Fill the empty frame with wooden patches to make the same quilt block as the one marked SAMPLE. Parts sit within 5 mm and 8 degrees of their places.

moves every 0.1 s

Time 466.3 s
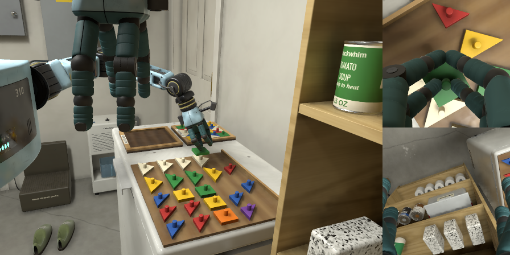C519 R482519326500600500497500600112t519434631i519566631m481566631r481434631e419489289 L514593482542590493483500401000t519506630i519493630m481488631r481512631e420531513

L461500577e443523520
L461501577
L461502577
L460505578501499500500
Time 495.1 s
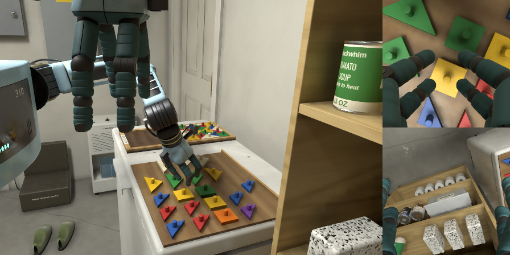C519 R482519326500600500497500600112t519434631i519566631m481566631r481434631e419489290 L501600434531591529569500427022t519519631i519481631m481480631r481520631e453528484

L499521500
L500521500
L499515500
hold
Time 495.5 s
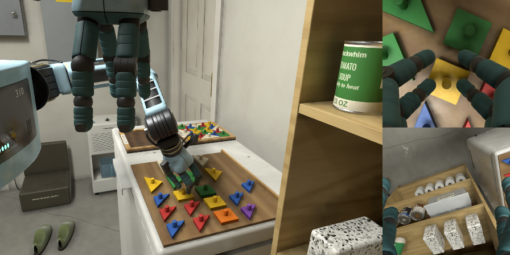C519 R482519326500600500497500600112t519434631i519566631m481566631r481434631e419489290 L501607434530591529569500428022t519519631i519481631m481480631r481520631e454531483

hold
Lt500494500i500505500m500505500r500495500
hold
Lt500494500i500505500m500505500r500495500
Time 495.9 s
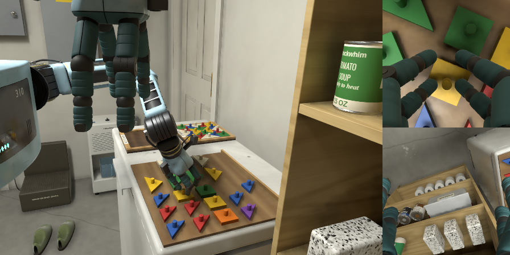C519 R482519326500600500497500600112t519434631i519566631m481566631r481434631e419489290 L501608434531591529569500427015t519515631i519484631m481483631r481517631e454532483

Lt500494500i500506500m500505500r500495500
Lt500494500i500505500m500505500r500495500
Lt500494500i500505500m500505500r500495500
Lt500494500i500506500m500501500r500499500
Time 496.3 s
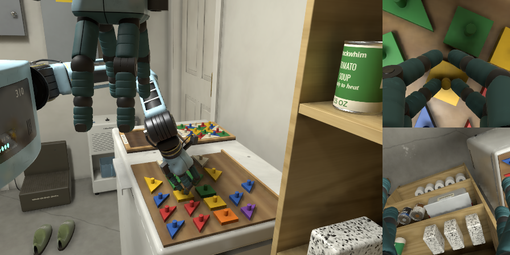C519 R482519326500600500497500600112t519434631i519566631m481566631r481434631e419489290 L501608434531591529569500427003t519508631i519489631m481487631r481513632e454532483

Li500506500
L500499501t500499499i500501499m500503499r500497499
L500493501t500496498i500505497m500508497r500491497
L499486500t500497498m500507497r500492497
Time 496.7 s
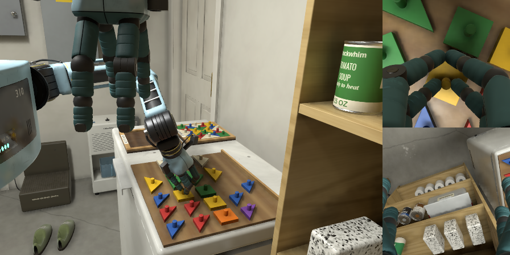C519 R482519326500600500497500600112t519434631i519566631m481566631r481434631e419489290 L501607434531591529569500427000t519506631i519492631m481488631r481512632e454532483

L499480500t500496498i500506497m500508497r500491497
L499477500t500498499i500504499m500506498r500493498
L499482501
hold
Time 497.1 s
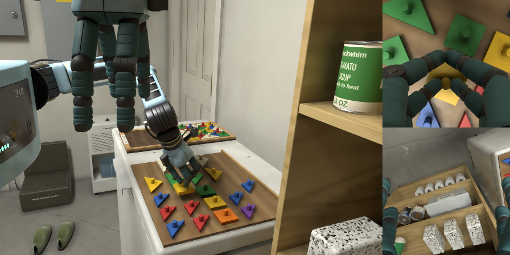C519 R482519326500600500497500600112t519434631i519566631m481566631r481434631e419489290 L501601433531591529569500427000t519505631i519492631m481488631r481512632e453529484

Li500504498
Lr500494497
L499499500
hold
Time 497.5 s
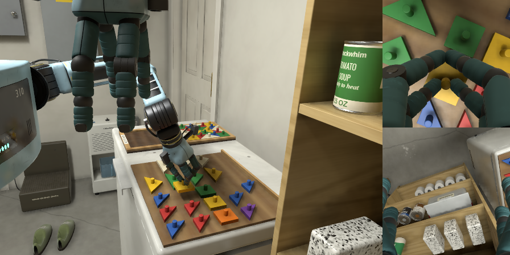C519 R482519326500600500497500600112t519434631i519566631m481566631r481434631e419489290 L501600434531591529569500427000t519505631i519492631m481488631r481512631e453529484

hold
hold
L498492505
L497485512
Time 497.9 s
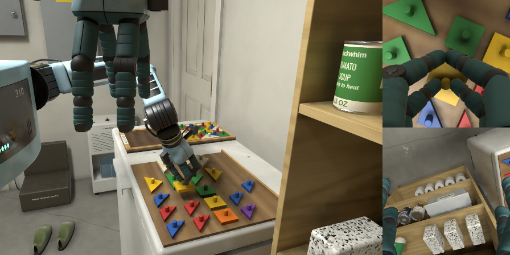C519 R482519326500600500497500600112t519434631i519566631m481566631r481434631e419489290 L501600434531591529569500427000t519505631i519492631m481488631r481512631e453528485

L494482527
L491485543i500503499
L488489562e461497549
L485492577e449502555
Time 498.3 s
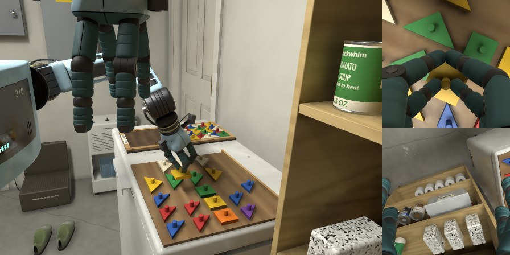C519 R482519326500600500497500600112t519434631i519566631m481566631r481434631e419489289 L498595445531591529569500427000t519505631i519492631m481488631r481512631e445527495

L483495585i500503498e438508557
L482498589e431517553
L481500589500499500500e427521545
L481500590
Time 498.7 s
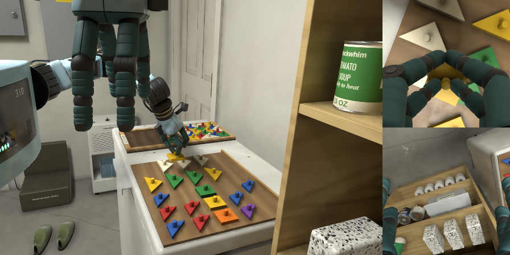C519 R482519326500600500497500600112t519434631i519566631m481566631r481434631e419489289 L492594473531591529569499427000t519505631i519492630m481488631r481512631e423531512

L482500590
L481501590
L482500590
L481500591
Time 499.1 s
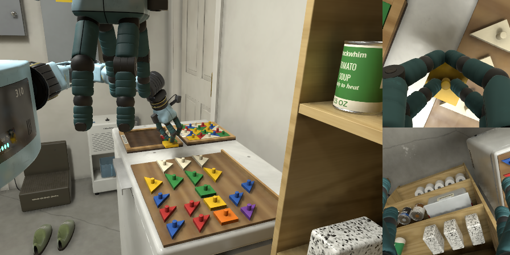C519 R482519326500600500497500600112t519434631i519566631m481566631r481434631e419489290 L486594501531591528569499428000t519505631i519492630m481488631r481512631e399539518

L482500591
L481500592e462516498
L482500592e472515497
L481500591501499500500
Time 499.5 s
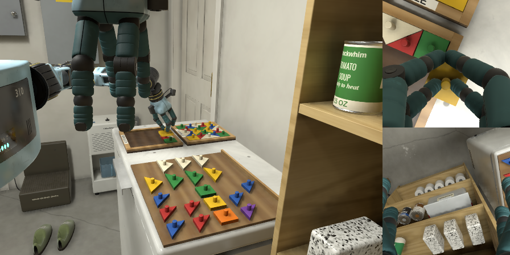C519 R482519327500600500497500600112t519434631i519566631m481566631r481434631e419489290 L480594530531591528569499428000t519505631i519492630m481488631r481512631e386545518

L481503591
L482507589
L483510581
L485512570e509497501
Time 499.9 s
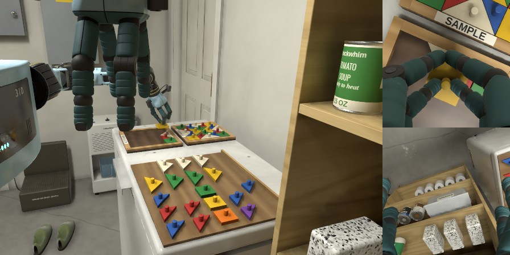C519 R482519327500600500497500600112t519434631i519566631m481566631r481434631e419489290 L473596558530591528569499428000t519505631i519492630m481488631r481512631e384546517

L489512552e511500501
L492510536e510500501
L495506521e507498501
hold
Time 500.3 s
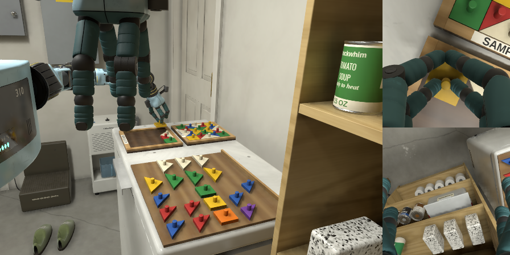C519 R482519327500600500497500600112t519434631i519566631m481566631r481434631e419489290 L470600572530591528569499428000t519505631i519492630m481488631r481512631e387546518

hold
hold
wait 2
Li500504499
L500499498
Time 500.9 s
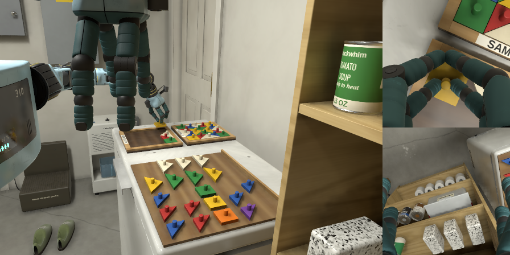C519 R482519327500600500497500600112t519434631i519566631m481566631r481434631e419489290 L470600574530591529570500428000t519505631i519492630m481488631r481512631e387545518

L500499497
hold
hold
hold
hold
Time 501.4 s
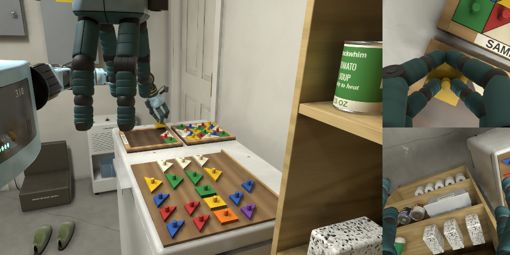C519 R482519327500600500497500600112t519434631i519566631m481566631r481434631e419489290 L470600573530591529570500428000t519505631i519492631m481488631r481512631e387545518

L498503499500499500500
L498508500
L498512500
L499513499
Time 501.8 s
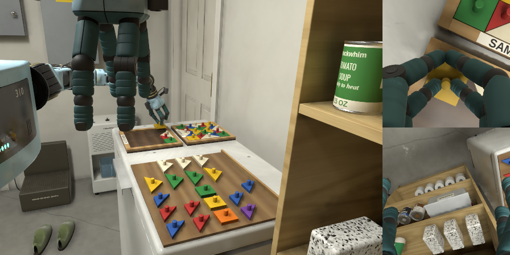C519 R482519327500600500497500600112t519434631i519566631m481566631r481434631e419489290 L470602573530591529570500429000t519505631i519492631m481488631r481512631e387545518

L499511499
L499510499
L501507501
L502505502
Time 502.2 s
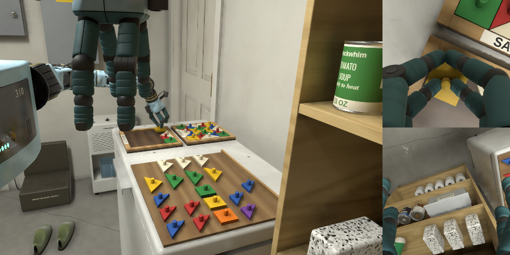C519 R482519327500600500497500600112t519434631i519566631m481566631r481434631e419489290 L470606573530591529570500429000t519505631i519492631m481488631r481512631e388545518

L503503502
L502503501
hold
hold
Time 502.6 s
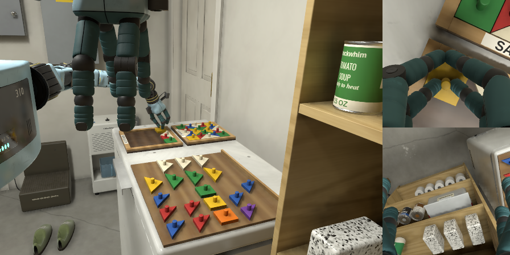C519 R482519327500600500497500600112t519434631i519566631m481566631r481434631e419489290 L471608574530591529570500429000t519505631i519492631m481488631r481512631e390544518

hold
Li500503499r500494498
Lt500502499i500499499m500503498r500497498
L499498499t500510500i500493500m500497499r500503499
L499497499t500514501i500489501m500493500r500507500
L499492499i500490501m500493500r500507500
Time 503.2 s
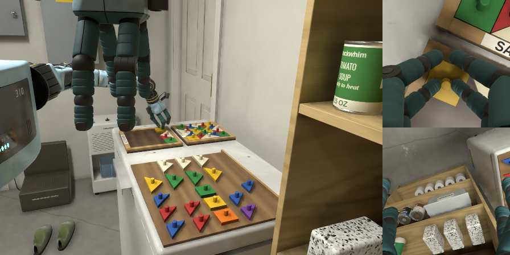C519 R482519327500600500497500600112t519434631i519566631m481566631r481434631e419489290 L471608574530591529570500429010t519514631i519487631m481485631r481514631e390544518

L499486498t500506500
L500478494
L500473487500501500500
L502472472500503500500
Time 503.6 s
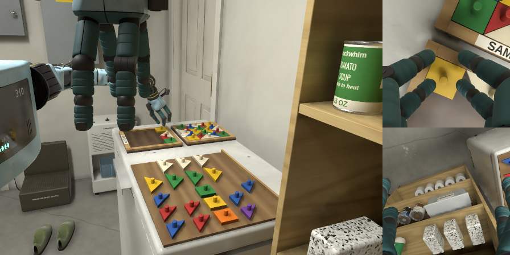C519 R482519327500600500497500600112t519434631i519566631m481566631r481434631e419489290 L471602573530591529570500429022t519519631i519481631m481480631r481520631e388544518

L504473455500505500500e485508498
L506478435500507500500e482510497
L508483419500508500500e484509497
L509489409500509500500e490505498
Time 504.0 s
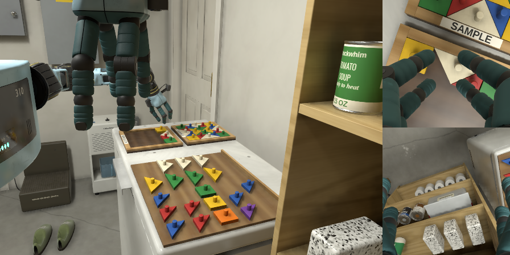C519 R482519327500600500497500600112t519434631i519566631m481566631r481434631e419489290 L473595559532591528566500425022t519519631i519481631m481480631r481520631e383547517

L509494405500510500500e497502499
L509498403499510500500e503497501
L509499403499510500500e514495502
L509500402499510500500
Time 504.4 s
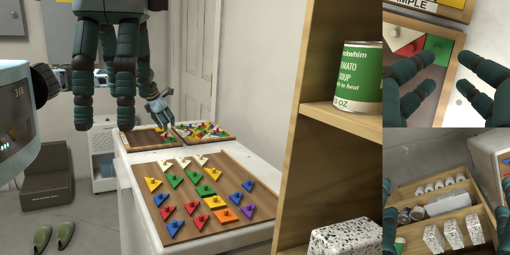C519 R482519327500600500497500600112t519434631i519566631m481566631r481434631e419489290 L478593525535590525557501418022t519519631i519481631m481480631r481520631e383547517

L509500402499511501500
L508501402499511501500
L508500402498511501500
L508500402498511500500
